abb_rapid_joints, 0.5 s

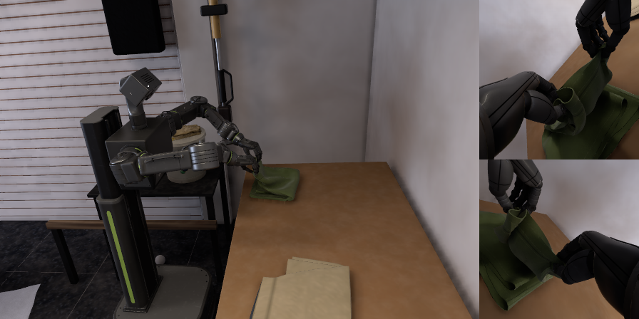R joints 103 10 -112 115 31 -71 105, 486 101 131, 34 13 -93, 87 34 36, 0, tips 12 41 100, 16 50 106, 3 48 105, -10 44 103, -24 45 92. L joints 95 79 -107 134 31 -39 63, 486 222 131, 34 -12 -93, -87 33 -36, 0, tips 14 -40 101, 18 -51 106, 3 -48 105, -11 -44 102, -24 -45 92. Torso joints 626. Base. Camera 697 -1320 888, -17 89 -43, 99 15 -8
T_ROB_R: MoveAbsJ [102.8,10.0,-111.8,115.1,30.7,-70.7,105.4], vmax, fine, tool0;
T_ROB_R: g_MoveTo 0.0;
T_ROB_R: Set_thumb [12.4,41.2,100.5];
T_ROB_R: Set_index [16.4,50.4,105.7];
T_ROB_R: Set_middle [2.6,47.8,104.7];
T_ROB_R: Set_ring [-10.1,43.7,102.6];
T_ROB_R: Set_little [-23.5,45.2,91.8];
T_ROB_L: MoveAbsJ [94.9,78.7,-107.3,133.7,31.2,-39.3,63.5], vmax, fine, tool0;
T_ROB_L: g_MoveTo 0.0;
T_ROB_L: Set_thumb [14.4,-40.2,101.0];
T_ROB_L: Set_index [18.2,-51.3,105.7];
T_ROB_L: Set_middle [3.3,-47.8,104.7];
T_ROB_L: Set_ring [-10.7,-43.6,102.3];
T_ROB_L: Set_little [-23.7,-44.9,91.8];
Set_torso [626.0];
Set_base [0.0,0.0,0.0];

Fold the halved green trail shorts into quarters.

T_ROB_R: MoveAbsJ [97.5,6.5,-116.1,120.2,20.9,-80.7,113.8], vmax, fine, tool0;
T_ROB_R: g_MoveTo 0.4;
T_ROB_R: Set_thumb [15.4,56.2,92.5];
T_ROB_R: Set_index [16.4,34.4,99.4];
T_ROB_R: Set_middle [3.8,43.0,102.0];
T_ROB_R: Set_ring [-10.0,43.2,102.5];
T_ROB_L: MoveAbsJ [85.1,83.4,-109.3,139.5,8.8,-38.3,77.0], vmax, fine, tool0;
T_ROB_L: Set_thumb [15.3,-55.2,92.9];
T_ROB_L: Set_index [16.9,-36.0,99.8];
T_ROB_L: Set_middle [3.4,-41.9,101.7];
T_ROB_L: Set_little [-23.6,-44.8,91.8];
Set_base [-0.2,0.0,0.0];
